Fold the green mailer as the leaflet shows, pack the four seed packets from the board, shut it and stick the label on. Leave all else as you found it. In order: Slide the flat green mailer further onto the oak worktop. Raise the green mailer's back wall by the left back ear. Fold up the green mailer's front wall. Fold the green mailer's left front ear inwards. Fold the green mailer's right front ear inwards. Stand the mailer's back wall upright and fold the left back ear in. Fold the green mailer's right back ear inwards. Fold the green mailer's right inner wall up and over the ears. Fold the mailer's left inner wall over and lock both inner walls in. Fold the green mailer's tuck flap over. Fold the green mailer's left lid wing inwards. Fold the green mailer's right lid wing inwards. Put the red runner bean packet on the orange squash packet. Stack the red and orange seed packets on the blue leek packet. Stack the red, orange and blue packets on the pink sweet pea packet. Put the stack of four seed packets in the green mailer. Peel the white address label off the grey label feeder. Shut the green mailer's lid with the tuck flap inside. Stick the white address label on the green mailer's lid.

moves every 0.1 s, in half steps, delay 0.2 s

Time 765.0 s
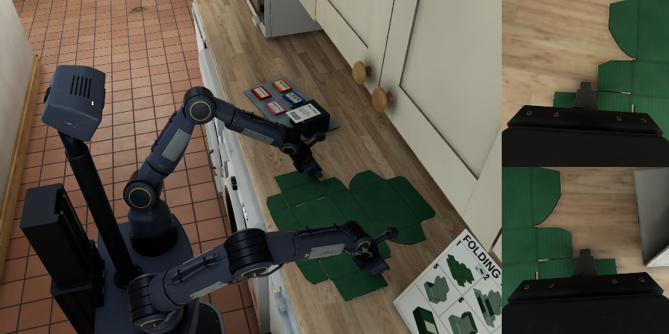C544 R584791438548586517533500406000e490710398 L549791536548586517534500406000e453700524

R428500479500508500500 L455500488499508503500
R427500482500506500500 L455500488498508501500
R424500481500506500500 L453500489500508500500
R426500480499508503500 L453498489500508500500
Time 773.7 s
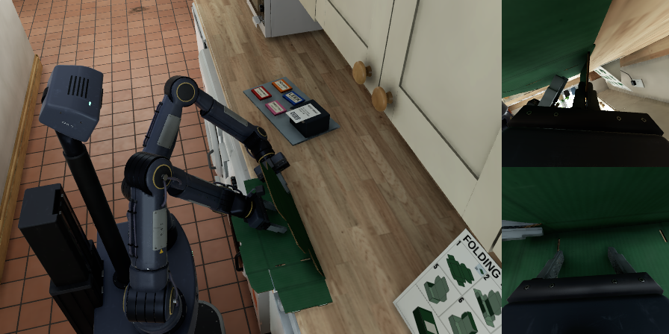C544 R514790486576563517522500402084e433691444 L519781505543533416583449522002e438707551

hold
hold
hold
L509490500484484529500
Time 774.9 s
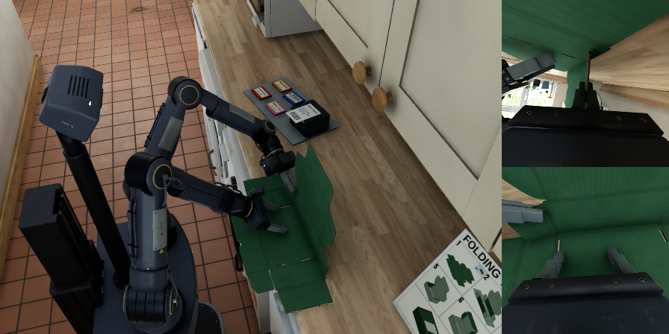C544 R514790486576563517522500402084e432692444 L527779507540546420582520553002e442704545

R498516496493500533500e588484440 L522508504492502536540
R500516496489500544500 L515506503495504516540
R500516496489498549500 L508502503498502505540
R500516496490498550500 L494484519500500500531
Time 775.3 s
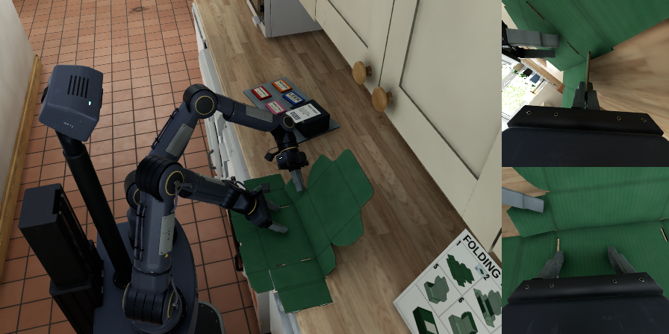C544 R514790486567573514522500402084e440689438 L532781509522552418566555552006e453709540

R500516496490500550500 L484458551501500497500
R500518496490500550500 L471448570499500494500
R501518497489498549500 L457458559495502487500
R499516498493498538500 L437474540491502475500
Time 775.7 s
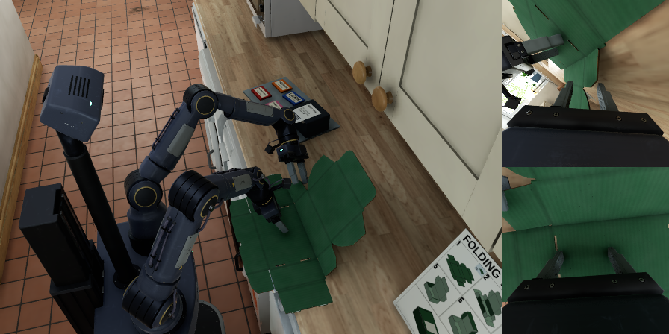C544 R515791486537592508522500402084e461691424 L531776516522552417565555552044e453710541

L419492518486502465500
R498512496499500503500 L403502504483504459500
R498512496500500500500 L397506498483504459500
L399508492487504462500
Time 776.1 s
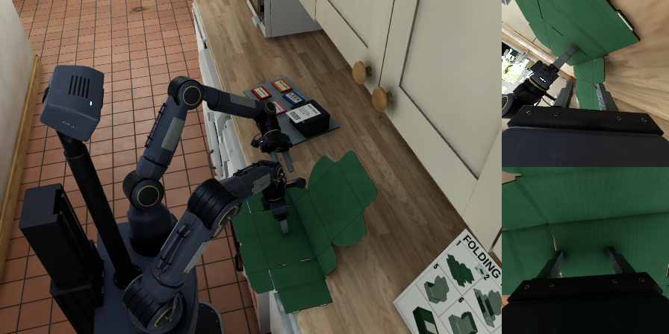C544 R515791486517598504522500403084e471697423 L517772523530541414576545548044e442705547

L400512487488504468500
L400514483490504472500
L399514481490504472460
L400516483490504472460
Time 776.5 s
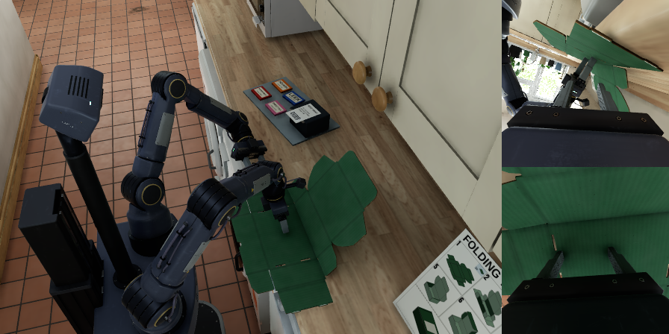C544 R515791486517598504522500403084e471697423 L496775521537523410586528542044e429702551

L407524486488504473460
L419544493488504473500
L436566500489504474460
L457584500491504478473
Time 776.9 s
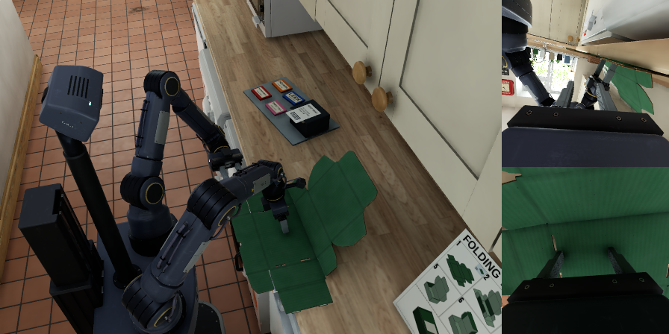C544 R515791486517598504522500403084e471697423 L476779518539508408591512540034e423703555

L481590494493502483500
L499570469497502490500
L509532436
L517504416502500499500
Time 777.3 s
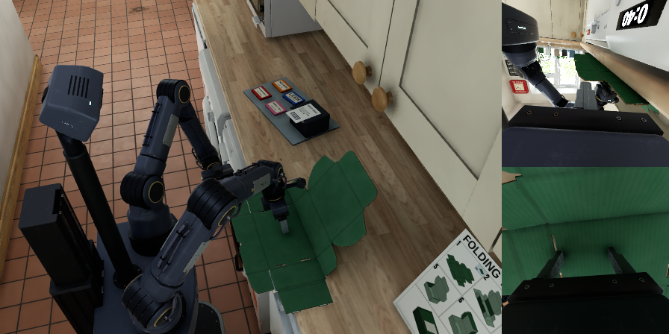C544 R515791486517598504522500403084e471697423 L469796518538496408592501538000e427720568

L520496410
L519496411
L519496411
L511478435503500501500
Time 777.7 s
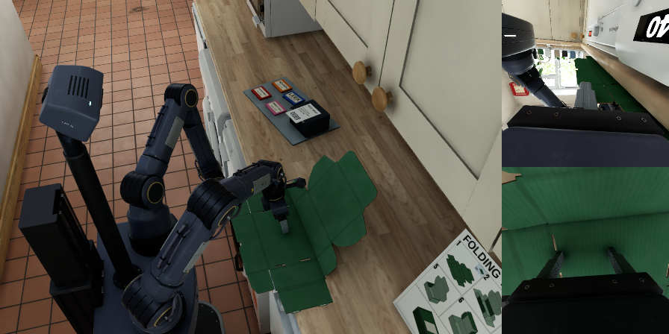C544 R515791486517598504522500403084e471697423 L473798501538496407593500538000e433725568

L499448469504500503500
L503430492511500503500
L514430501517500507500
L532434501521502509500
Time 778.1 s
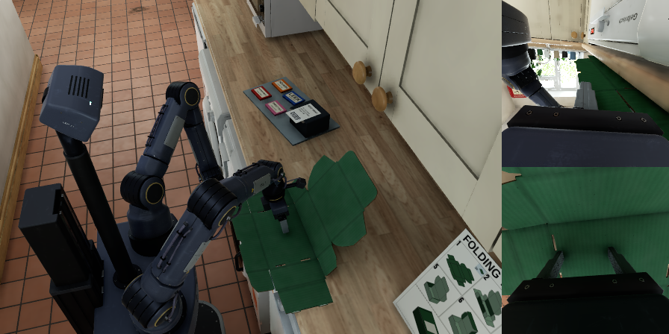C544 R515791486517598504522500403084e471697423 L475791490538499408592501538000e435721565

L548442502523502508500
L563454503522500507500
L572466507519498506500
L575486510514500504500
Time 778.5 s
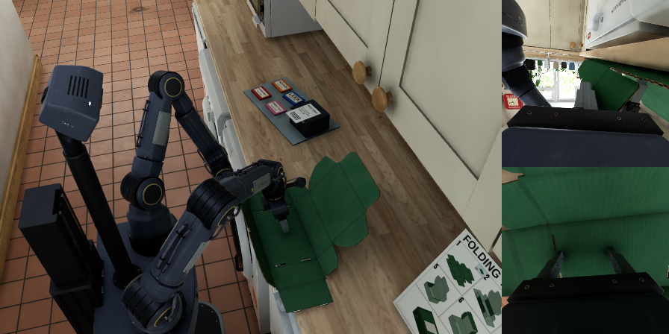C544 R515791486517598504523500403084e471697423 L482780491536516408593501537000e426702552

R496514497 L577504513
L558512512
L531508506
hold
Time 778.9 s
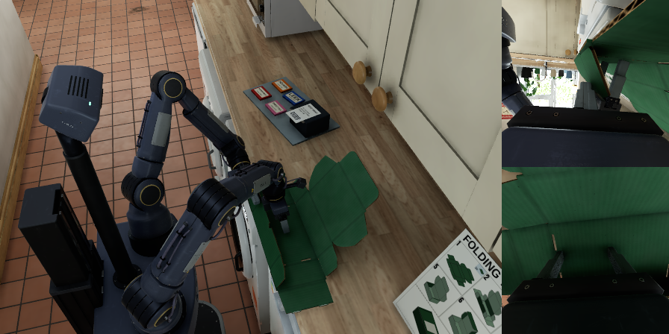C544 R515791486518598504522500403084e471697423 L497778494535525410593501536000e429699548

hold
L499498498
L476492488
L448486478499496498500
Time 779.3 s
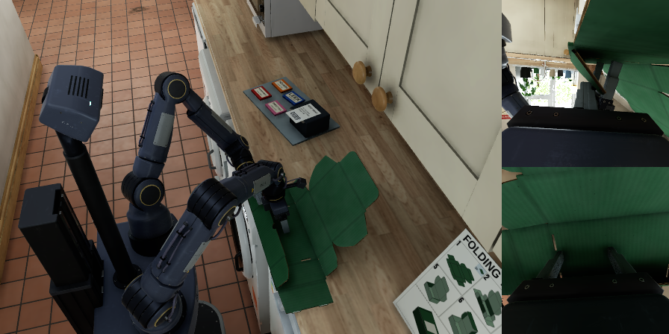C544 R515791486518598504522500402084e471697423 L498778494535524410593500537000e431701549

L427498473494498497500
L423514479486500494500
L427532486478500493500
L435540496477500492540
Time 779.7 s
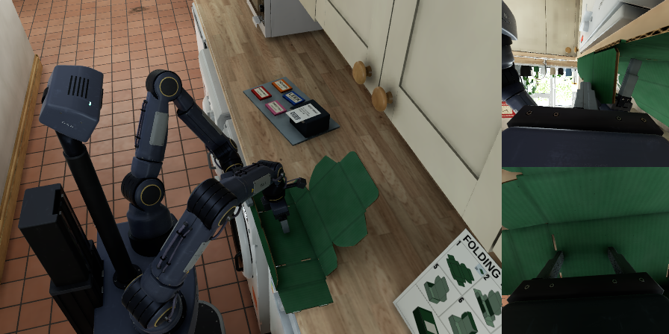C544 R515791486518598504522500402084e471697423 L488777490537521410592500538000e426698547

L434526521487504493540
L429506545499510498540
L421490551512520505540
L429484545517528507540
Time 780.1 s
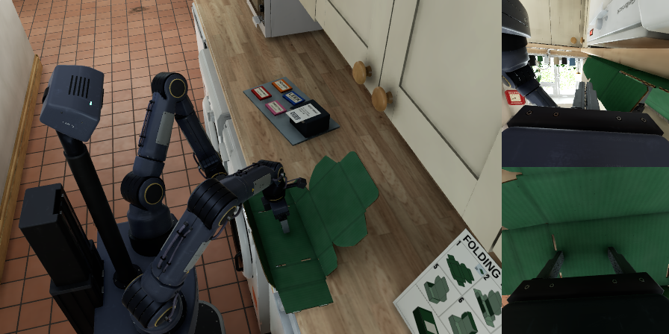C544 R515791486518598504522500402084e471697423 L474783493537508407593500537009e428706555

L479486534514522504540
L538494521507510501534
L569498511
L572500503
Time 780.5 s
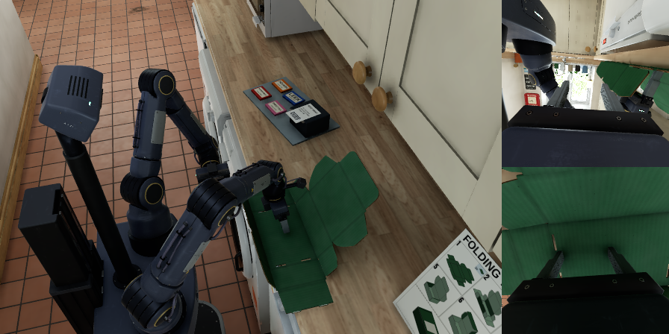C544 R515791486518598504522500402084e471697423 L465781501523517404597500524067e420699551

L571500492
L567498478
L547498457
L528500438
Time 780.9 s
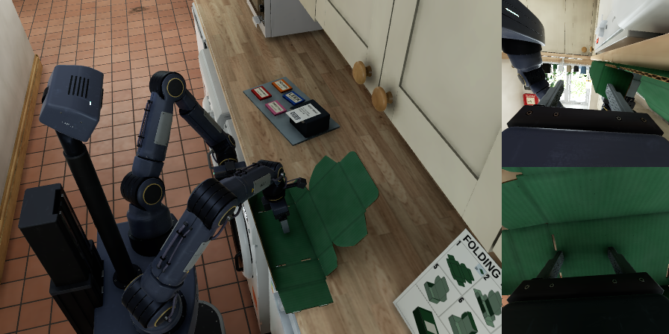C544 R515791486518598504522500402084e471697423 L480781502523517404597500523079e427703553

L515500422
L512498417501500502482
L514498441
L514498467500500500464
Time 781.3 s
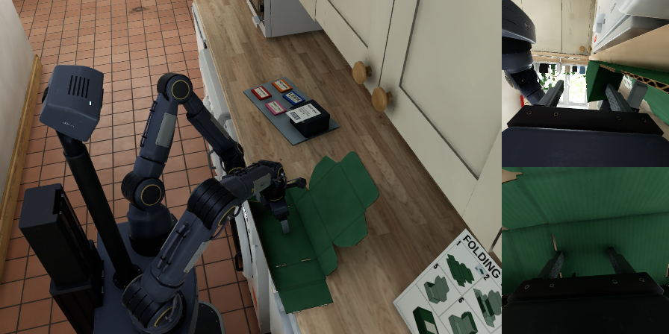C544 R515791486518598504522500402084e471697423 L487781488523517404597500523079e433704551

L517500484
L516500487500500500460
L515498485500500500460
L515498485500500500460
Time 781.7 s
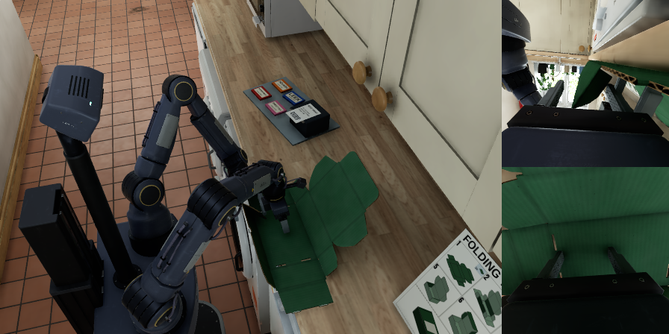C544 R515791486518598504522500402084e471697423 L490781482523517404597500523079e436704550

L516498492500500500460
L514500497500500500490
L507500501500500500462
hold
